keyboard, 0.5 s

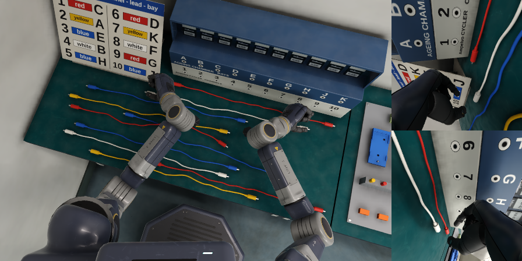R 354 1092 342, 75 64 -17, 25 -3 97, 13, tips 15 27 125, 16 66 125, 6 44 74, -10 40 66, -21 39 60. L -167 1092 471, -73 64 22, -26 3 -96, 13, tips 15 -27 125, 16 -66 125, 6 -44 74, -10 -40 66, -22 -39 60. Base. Camera 1148, -1 96 28, 100 1 0

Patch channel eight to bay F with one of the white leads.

R> d1 f28 s1 L> a1 f28 q1
